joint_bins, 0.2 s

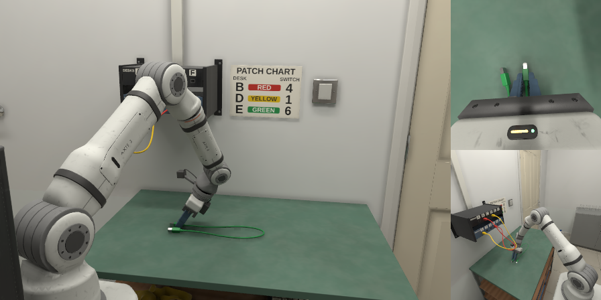R joints 20 46 99 40 54 -142, 588 -73 836, 2 54 -84, 100 4 5, 12. Torso joints 481. Base. Camera -507 -427 1380, 95 18 -25, 19 -98 1

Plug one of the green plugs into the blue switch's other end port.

129 122 129 128 133 132 0 128 128 128 128
